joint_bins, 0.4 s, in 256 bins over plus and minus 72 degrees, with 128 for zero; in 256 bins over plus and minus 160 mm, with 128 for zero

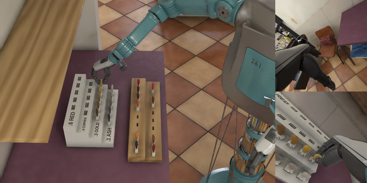R joints -5 73 -19 82 29 -41 76, 380 -643 110, 5 -5 -100, 67 -74 7, 8, tips 15 34 124, 24 57 126, 7 57 125. L joints 28 33 -36 140 19 -110 51, 373 170 269, 0 0 -100, -100 0 0, 96, tips 15 12 123, 21 -106 124, 4 -106 125. Torso joints 479. Base. Camera 1169 433 1247, -51 -54 -67, -72 69 0

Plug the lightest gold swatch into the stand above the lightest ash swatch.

106 149 136 147 129 128 152 48 128 124 128 128 134 127 128 132 128 128 128 128 128 128 128 128 255 128 128 128 128 128 128 128 128 128 128 128 128 128
